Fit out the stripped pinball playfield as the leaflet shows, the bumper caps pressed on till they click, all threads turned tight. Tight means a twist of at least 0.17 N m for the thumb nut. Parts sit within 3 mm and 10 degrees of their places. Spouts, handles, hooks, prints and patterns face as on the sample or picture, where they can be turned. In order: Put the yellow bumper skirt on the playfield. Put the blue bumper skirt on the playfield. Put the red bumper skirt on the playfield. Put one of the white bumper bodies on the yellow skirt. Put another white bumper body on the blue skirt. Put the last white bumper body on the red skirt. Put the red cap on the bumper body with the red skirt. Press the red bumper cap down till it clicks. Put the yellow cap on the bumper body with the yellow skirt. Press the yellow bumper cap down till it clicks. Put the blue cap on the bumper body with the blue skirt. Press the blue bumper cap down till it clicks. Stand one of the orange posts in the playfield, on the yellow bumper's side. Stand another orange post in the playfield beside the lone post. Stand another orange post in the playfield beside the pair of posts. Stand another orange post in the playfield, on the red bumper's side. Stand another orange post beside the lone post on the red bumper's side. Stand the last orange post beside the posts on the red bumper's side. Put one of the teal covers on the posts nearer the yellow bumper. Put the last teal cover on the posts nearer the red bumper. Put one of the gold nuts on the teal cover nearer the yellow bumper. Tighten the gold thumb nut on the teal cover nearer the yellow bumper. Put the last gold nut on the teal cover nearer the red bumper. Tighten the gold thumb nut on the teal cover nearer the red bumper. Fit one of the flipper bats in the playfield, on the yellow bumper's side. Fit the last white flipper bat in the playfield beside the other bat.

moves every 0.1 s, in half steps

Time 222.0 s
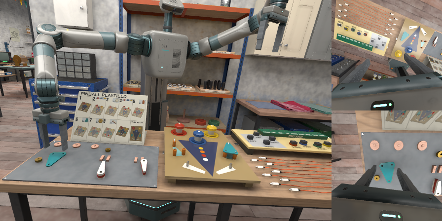C518 R386603412500600500599500487077e356484474 L621482460500600500413500451128e641436540

hold
R503514503
R503530503
R503544503501502501500
R503546503
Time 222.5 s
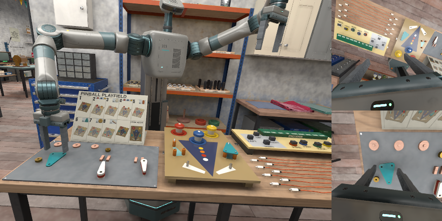C518 R386607412500600500599500487077e357485472 L620482460500600500413500451128e641436540

R502536504
R500524503
hold
hold
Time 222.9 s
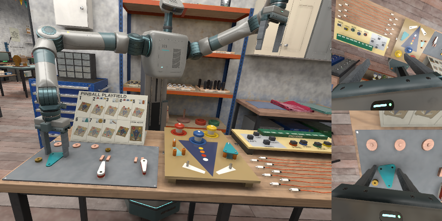C518 R386612412500600501599500486077e359487469 L620482460500600500413500451128e641436540

hold
hold
R501498501500498500460
R501498501500500500460
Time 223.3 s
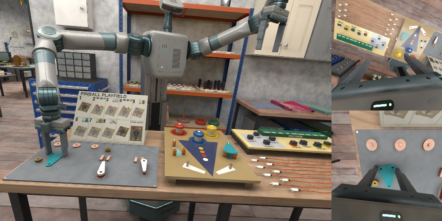C518 R386612412500600501599500487062e359487469 L621482460500600500413500451128e641436540

R500498503500500500460
R500498503500500500490
R500494503500500500490
R502478504500502500490
R503458503500508500500
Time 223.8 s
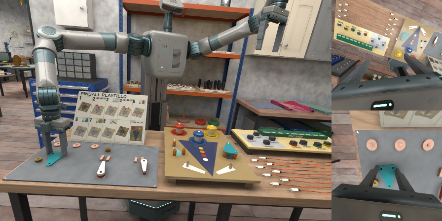C518 R386612412500600501599500486062e359487469 L621482460500600500413500451128e641436540

R507434504499522501500
R514420502500534500500
R524414503500546500500
R536416502500550500500
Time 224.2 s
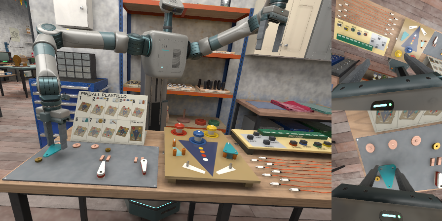C518 R388600412500600500595500469062e356484474 L620482460500600500413500451128e641436540

R550424502500552500500
R561432501500552500500
R572444503500552500500
R580452505500554500500
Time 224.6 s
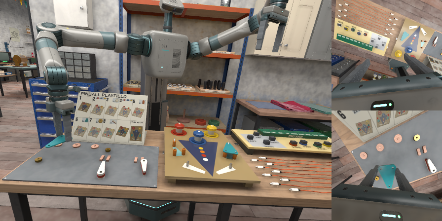C518 R397590413500600500583500444062e355482475 L621482460500600500413500451128e641436540

R585462504499554499500
R588470504500554500500
R588478504500554500500
R591484504500552500500
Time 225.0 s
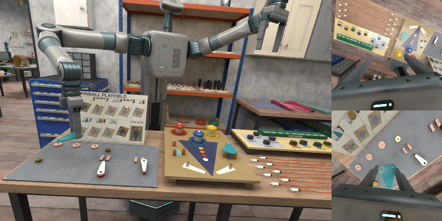C518 R411585413500600500563501422062e357484471 L621482460500600500413500451128e641436540

R591490504500552500500
R592494503499552499500
R594496504499554499500e538516443
R594496504499554499500e542514441
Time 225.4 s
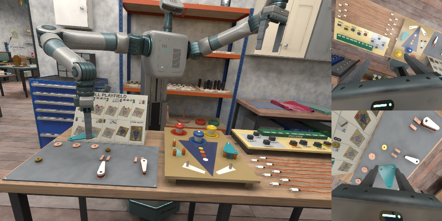C518 R425585413500600500539500408062e362486464 L620482460500600500413500451128e641436540

R594496504500554500500
R592496505500554500500
R591498504500554500500
R594498504500552500500
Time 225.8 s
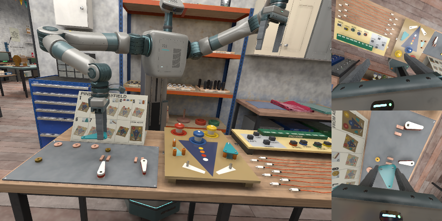C518 R439585413500600500511500401062e369488455 L621482460500600500413500451128e641436540

R594496504500552500500
R594496504500552500500
R592498505499554499500e564514442
R592498505499554499500
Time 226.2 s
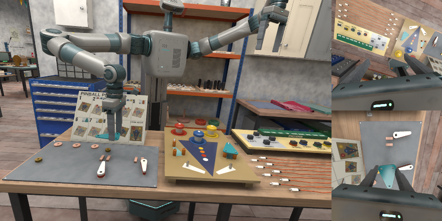C518 R453585414500600500483500401062e378491447 L621482460500600500413500451128e641436540

R594498504499554499500
R592496503500554500500
R592496503500554500500
R592496503500552500500
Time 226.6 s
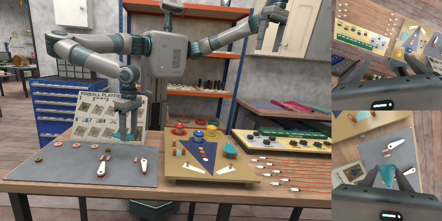C518 R467585414500600500455500410062e388494439 L621482460500600500413500451128e641436540

R592498505500552500500
R592498505500552500500
R592498505500554500500
R592498503500554500500
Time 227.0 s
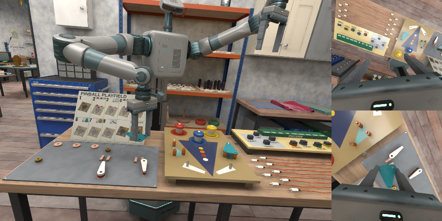C518 R482584414500600501432500426062e399497432 L621482460500600500413500451128e641436540

R594498504499554499500
R592498505499554499500
R592498505499552499500e589514467
R591498504500552500500
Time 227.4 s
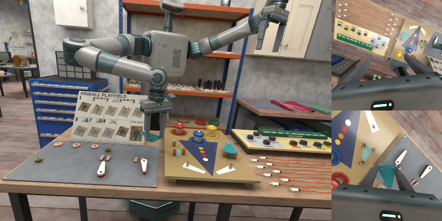C518 R494585415500600500416500446062e412500427 L621482460500600500413500451128e641436540

R592498503500552500500
R592500503500554500500
R592500503500554500500
R591502504500554500500
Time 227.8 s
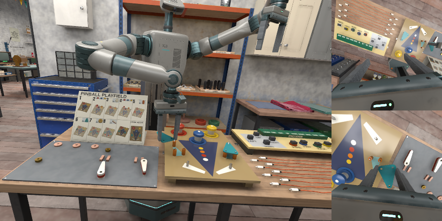C518 R508585415500600501404500472062e425502423 L621482460500600500413500451128e641436540

R588506504499552499500
R582510504499548499500
R561518504499536499500
R537522504500522500500
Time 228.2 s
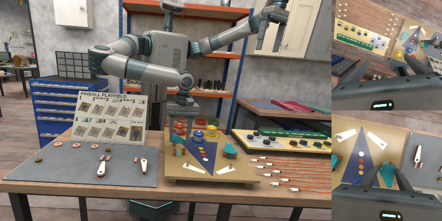C518 R522587415500600501400500499062e437505422 L621482460500600500413500451128e641436540

R514520502
R504514501
hold
hold
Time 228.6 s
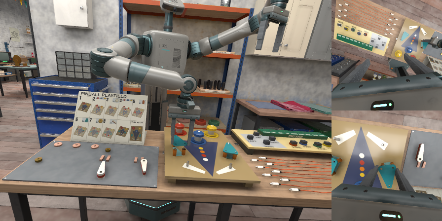C518 R523589415500600501400500502062e440507422 L621482460500600500413500451128e641436540

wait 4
R497498503
hold
hold
R499498501500502500500
R499498501
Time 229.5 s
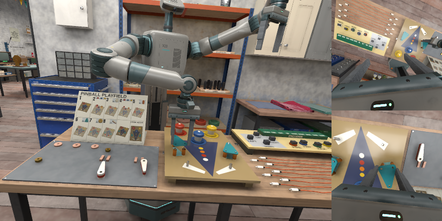C518 R523590415500600501400500502062e439507422 L621482460500600500413500451128e641436540

hold
hold
R499506501497498500500
R497514500
R497520500
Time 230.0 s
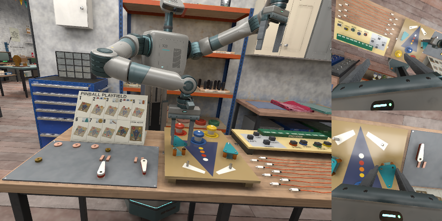C518 R523590415500600500400500502062e440508422 L621482460500600500413500451128e641436540

R497522500
R499524501
R497522503
R497516503
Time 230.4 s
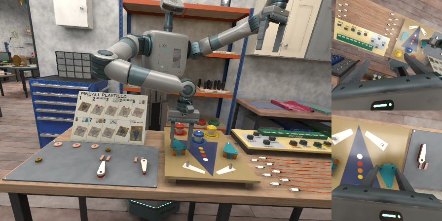C518 R523594415500600500400500502062e440510422 L621482460500600500413500451128e641436540

R499508501
hold
hold
R500500503500500500514
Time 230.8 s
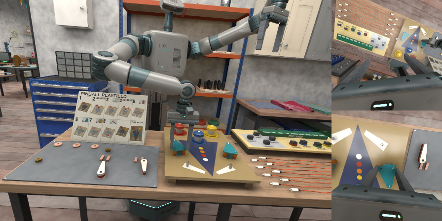C518 R523595415500600500400500502062e440510423 L621482460500600500413500451128e641436540

hold
hold
hold
R499494501
R493478502500496500500
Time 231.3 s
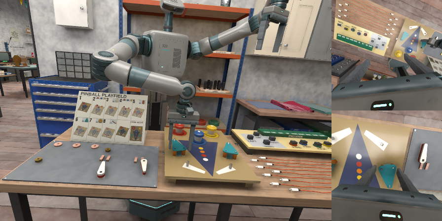C518 R523596415500600500400500502076e440511423 L621482460500600500413500451128e641436540

R482462499500492500500e486474495
R452456497500484500500
R416460494500474500500
R385470490500466500500
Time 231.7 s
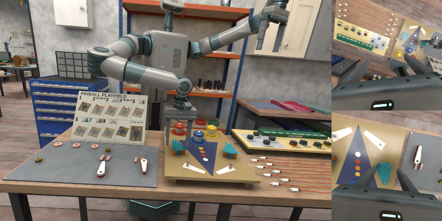C518 R518590415500600500400500495076e434506422 L621482460500600500413500451128e642436540

R365480488500462500500
R355488487500458500500
R351494489500458500500
R348496489500456500500e372472546
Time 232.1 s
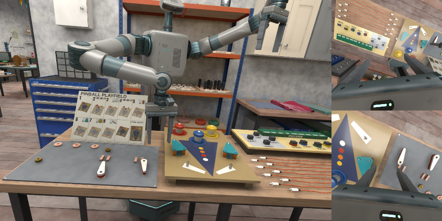C518 R497588412500600499404500473076e414502427 L621482460500600500413500451128e642436540

R346498488501456501500e375470552
R346498488501456501500e382466555
R345498489501456501500
R345498489500456500500
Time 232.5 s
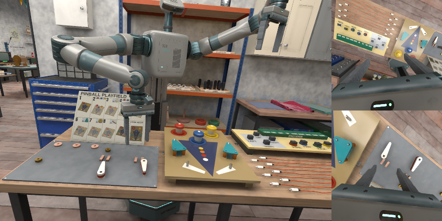C518 R473588410500600500413500452076e394497435 L621482460500600500413500451128e641436540

R344498488500456500500
R344498488500454500500
R345496486499454501500
R346496488499454501500
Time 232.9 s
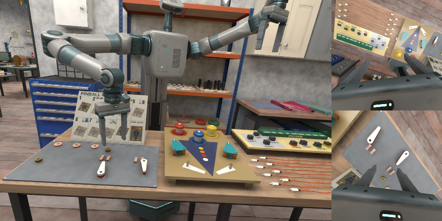C518 R449588407501600500427501432076e378493447 L620482460500600500413500451128e641436540

R346498488499456501500
R346498488500456500500
R346498488500456500500
R346496488499454501500
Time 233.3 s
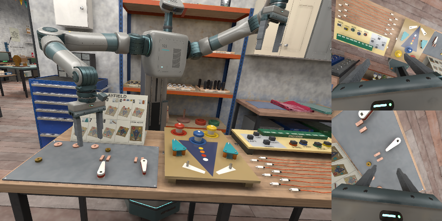C518 R425588405501600500445501417076e366489458 L620482460500600500413500451128e641436540

R346496488499454501500
R346498488499456501500
R351500486499456501500
R358508490500458500500
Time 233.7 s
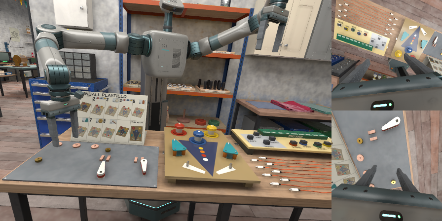C518 R402588402501600500466500406076e360485468 L620482460500600500413500451128e641436540

R366516490499460501500
R378528492499464501500
R395540491499466501500
R419552494499470501500
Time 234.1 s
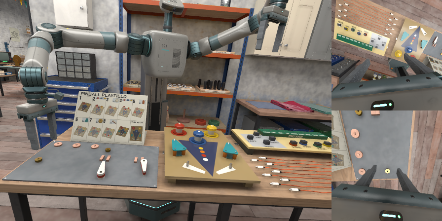C518 R382592400501600500486500401076e357483471 L620482460500600500413500451128e641436540

R443560497499474501500
R467556500499480501500
R485544502
R496528502
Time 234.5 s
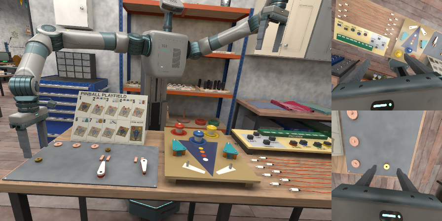C518 R375601399501600500498500400076e359486469 L620482460500600500413500451128e641436540

R499516504
hold
hold
R501498501
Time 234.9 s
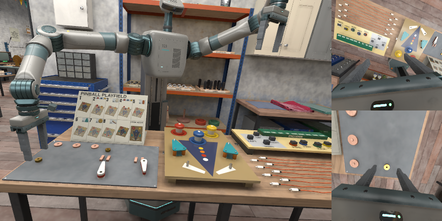C518 R375603399500600500498500400076e359486468 L621482460500600500413500451128e641436540

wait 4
R503496503
hold
hold
hold
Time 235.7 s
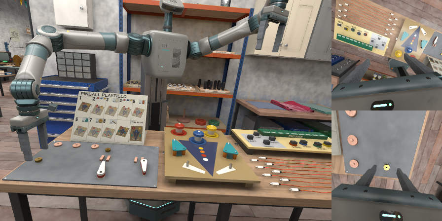C518 R375603399500600500498500400076e360486468 L621482460500600500413500451128e641436540

R501496501500500500461
hold
hold
hold
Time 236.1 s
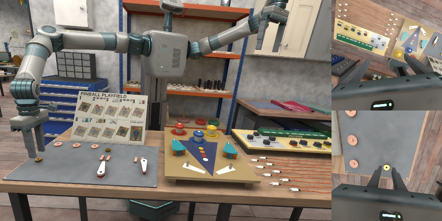C518 R375603399500600500498500400037e360487468 L620482460500600500413500451128e641436540

R500500503
R500514503
R502528504
R502540504
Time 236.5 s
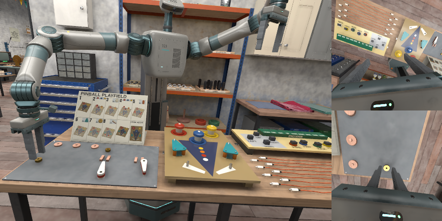C518 R375606399500600500498500400037e360487467 L621482460500600500413500451128e641436540

R500542503
R499534504
R500522503
hold
